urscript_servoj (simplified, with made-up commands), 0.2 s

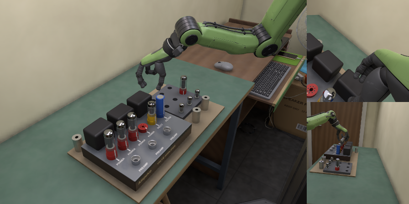R joints 1 20 109 -77 42, 489 -299 192, 7 6 -100, 82 -57 2, 38, tips 15 20 124, 24 73 125, 6 73 126, -10 40 66. Torso joints 912. Base. Camera 635 435 653, -17 -80 -58, -98 21 -1
servoj([0.0151, 0.3524, 1.9086, -1.3387, 0.7336])
rq_move(153)
set_thumb([0.015, 0.020, 0.124])
set_index([0.024, 0.073, 0.125])
set_middle([0.006, 0.073, 0.126])
set_ring([-0.010, 0.040, 0.066])
set_torso([0.912])
set_base([0.000, 0.000, 0.0000])

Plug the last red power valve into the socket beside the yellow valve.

servoj([-0.0925, 0.4673, 1.9426, -1.3381, 0.9439])
rq_move(152)
set_index([0.024, 0.073, 0.124])
set_base([0.000, 0.000, 0.0003])
